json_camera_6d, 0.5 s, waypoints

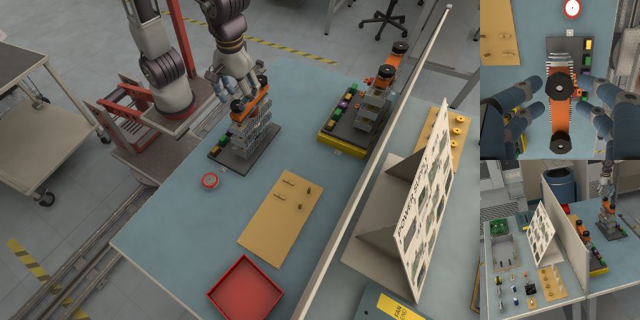R -9 -166 710, 8 56 82, -83 -42 37, 40, tips 18 -28 147, 18 28 147, -18 28 147, -18 -28 147. Camera 766, -8 -57 -82
{"arm": {"position": [-0.009, -0.166, 0.710], "rotation": [-0.550, 0.714, -0.433, -0.831, -0.415, 0.370], "gripper": 0.040, "thumb": [0.018, -0.028, 0.147], "index": [0.018, 0.028, 0.147], "middle": [-0.018, 0.028, 0.147], "ring": [-0.018, -0.028, 0.147]}}

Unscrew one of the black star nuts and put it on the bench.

{"arm": {"position": [-0.007, -0.152, 0.729], "rotation": [-0.550, 0.714, -0.433, -0.831, -0.415, 0.370], "gripper": 0.021, "thumb": [0.018, -0.019, 0.147], "index": [0.018, 0.020, 0.147], "middle": [-0.018, 0.020, 0.147], "ring": [-0.018, -0.021, 0.147]}}
